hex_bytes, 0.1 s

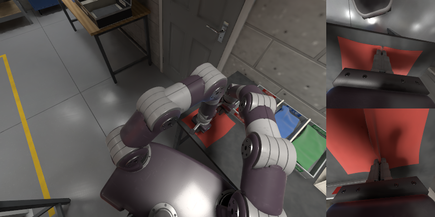R 360 805 447, 1 100 1, -60 0 80, 8. L 203 805 327, 0 100 0, -59 0 80, 3. Base. Camera 819, 0 86 51, 100 0 0

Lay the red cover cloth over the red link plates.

800800800800800800EDC800800800800800800F01800800800
